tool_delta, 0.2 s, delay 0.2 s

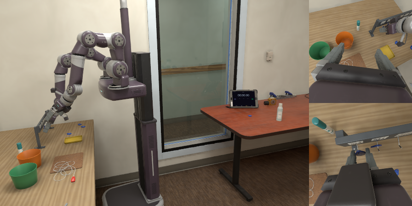R -772 556 1416, -52 85 -12, -26 -2 97, 31. L -595 391 1206, -69 70 18, 28 4 96, 94. Base. Camera 710, -1 27 96, 100 5 0

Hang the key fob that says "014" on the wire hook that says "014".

R507499508501530500496 L500500500 B500500500
